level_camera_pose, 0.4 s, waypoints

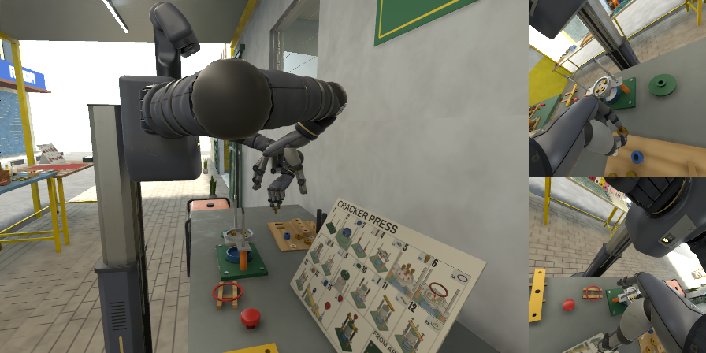R 35 134 624, 1 100 0, -90 0 43, 96, tips 15 -12 123, 24 104 125, 6 106 125, -10 40 66, -21 39 59. L 51 321 1099, 2 100 -1, 72 0 70, 5, tips 15 -33 124, 16 -60 125, 7 -45 63, -10 -42 56, -22 -42 51. Base. Camera 466, 0 17 98, 100 -1 0
R509534406501600500410500543096t500500500i500500500m500500500r500500500l500500500 L513580525502600499572500570005t500500500i500500500m500500500r500500500l500500500 B500500500

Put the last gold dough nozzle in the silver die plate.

Ri500501499r500500499 L497577502501600498594500533000t501488497i502512496l501501500
